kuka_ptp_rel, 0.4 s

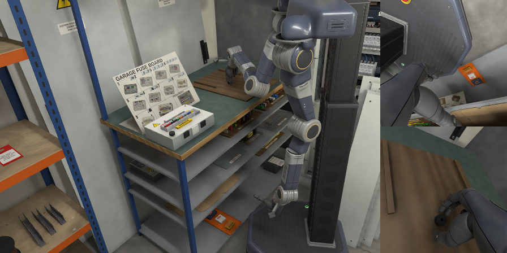R joints -12 27 71 95 -33 -67 12, 374 -530 885, 0 1 -100, 28 -96 -1, 37, tips 15 20 124, 24 73 126, 6 73 125, -10 40 66, -21 39 60. L joints 37 -10 2 18 70 -37 48, 171 92 513, 72 -58 -38, 49 5 87, 96, tips 15 12 123, 21 -106 124, 4 -106 125, -13 -107 122, -28 -104 102. Torso joints 660. Base. Camera 162 1231 1616, 23 -84 -50, -97 -21 -10

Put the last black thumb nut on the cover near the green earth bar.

R: GRIP(26.9)
R: SET_thumb({thumb_x 0.1, thumb_y 5.4, thumb_z -0.2})
R: SET_index({index_x -0.4, index_y -7.2, index_z 0.0})
R: SET_middle({middle_x -0.2, middle_y -5.6, middle_z -0.7})
